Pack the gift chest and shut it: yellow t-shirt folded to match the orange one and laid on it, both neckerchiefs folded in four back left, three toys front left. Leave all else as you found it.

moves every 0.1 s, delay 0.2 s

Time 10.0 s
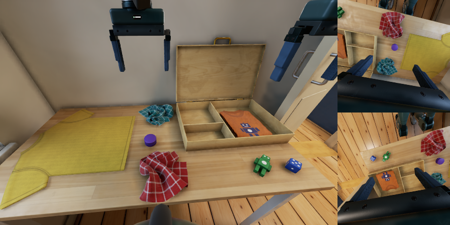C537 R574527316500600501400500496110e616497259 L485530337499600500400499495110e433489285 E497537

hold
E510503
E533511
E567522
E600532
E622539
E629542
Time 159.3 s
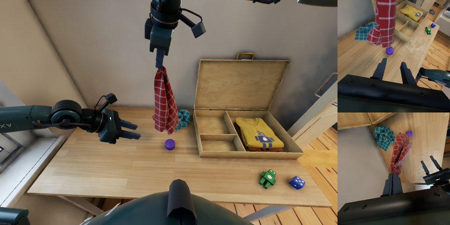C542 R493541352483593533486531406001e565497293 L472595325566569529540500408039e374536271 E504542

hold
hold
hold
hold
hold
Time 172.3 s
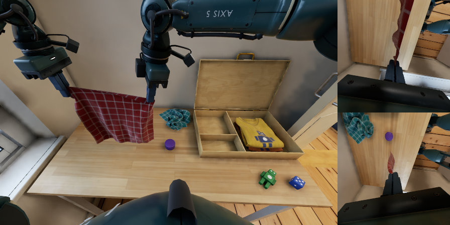C542 R486560330480598505529511405001e567506298 L419560336500600500492500400002e379519274 E504542

hold
R500501497 L499501497
R498503492 L498502492
R496504486 L495504485
R495505480 L493506480
R493506474 L492507475
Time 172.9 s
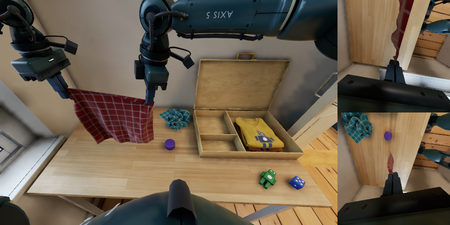C542 R486561328480598505529511405001e567506298 L419560333500600500492500400002e378520273 E504542

R492508470 L491508470
R491510468 L490510468
R491511467 L490511467
R490511467 L490511467
R491511468 L491511469
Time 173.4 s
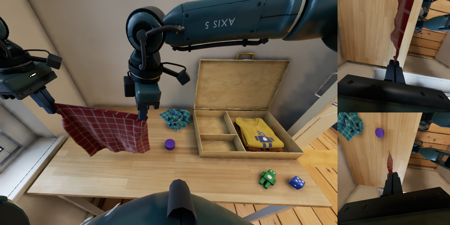C542 R481565314480598506529511405001e566503297 L414565319500600501492501400002e372528262 E504542

R492512471e490492496 L492512472
R494512476 L493512476
R495512482 L494512482
R497511489 L496511490
R499511497 L498510498
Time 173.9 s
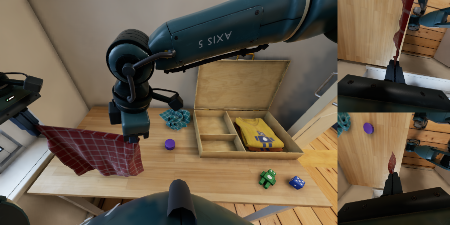C542 R477571300480598506529511405001e562500295 L410571305500600501493501400002e367539249 E504542

R501511505 L500510505
R502511513 L501511513
R502511519 L501511519
R502511524 L501510525
R503511528 L502510528
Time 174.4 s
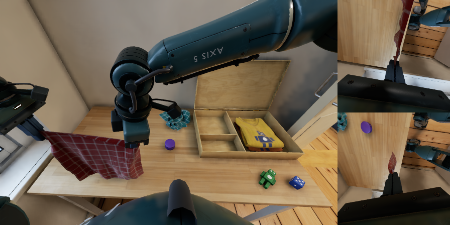C542 R477577301480598505529511405001e560502297 L410577307500600500493500400002e367541247 E504542

R503511531 L502511531
R503512532 L502511533e507483524
R503513532 L501511533
R503512531 L501510532
R503513529 L502512530
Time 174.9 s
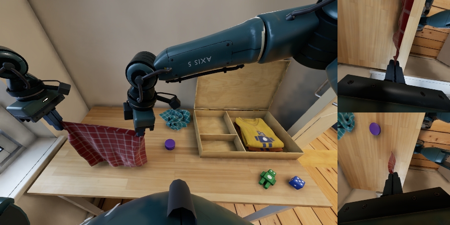C542 R478582316480598505529511405001e560509300 L411583322500600500492500400002e370534258 E504542

R503513528 L502512528
R503514525 L501513525
R502514523 L501513523
R502515522 L501514522
R502516522 L501514522e511495519
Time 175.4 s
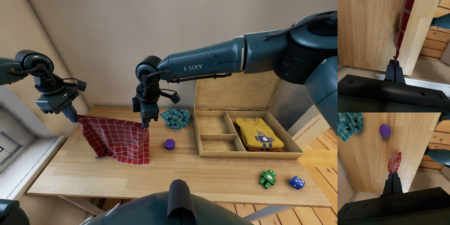C542 R479589331480598505529511405001e559517303 L412589336500600500492500400002e374529270 E504542

R503516521 L501515522
R503516520 L501515521
R502517520 L501516519
R502517518 L501515518
R502516517 L501515517
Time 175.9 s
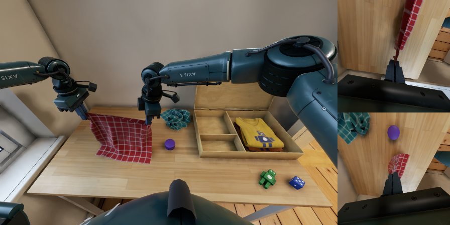C542 R480597342480598505529511405001e556524306 L413597347501600500492500400002e380528280 E504542

R502516515 L501515516
R502517513 L500516515
R502518513 L500517513
R502519513 L500517513
R502520512 L500518512
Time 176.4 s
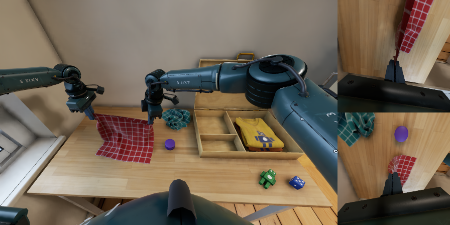C542 R480606349480598505529511405001e553532307 L414606355501600500492500400002e385530288 E504542

R502519511 L500517511
R501516509 L501516509
R501512507 L500511507
R502508505 L499507505
R501505503 L499503503
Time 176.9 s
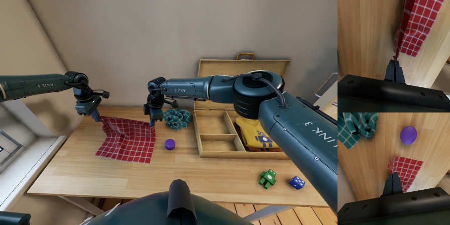C542 R481615355480598505529511405001e549540307 L414615360501600499492499400002e390535293 E504542

hold
L500500500
hold
R501500500 L499500500501500501500
R500501498 L498501499503500500500
R500502496 L498502497505500500500
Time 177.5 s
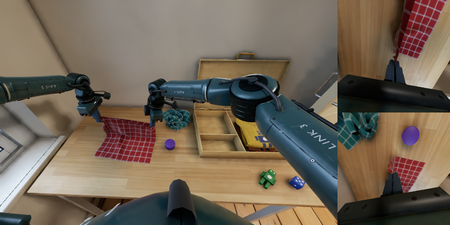C542 R481616356480598505529511405001e547542307 L414616361501600500492500400002e391536294 E504542

R499504492 L496504493506500499500
R498506488 L496506490507500499500
R497508485 L495508488507500499500
R496509484 L495508487506501499500
R497509484 L496509487506501499500
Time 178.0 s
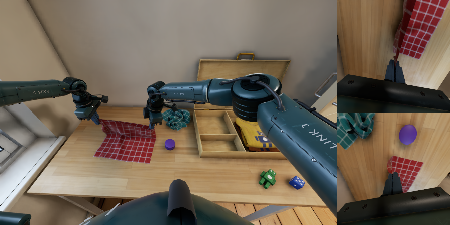C542 R480618352480598505529511405001e548542307 L413618359501600508492508401002e386536289 E504542

R497509485 L496509487507500499500
R497510485499499499500 L496510487507500499500
R497511485 L495511487507501499500
R497513484498498498500 L495512486506501499500
R497514484498498498500 L495514485506500499500
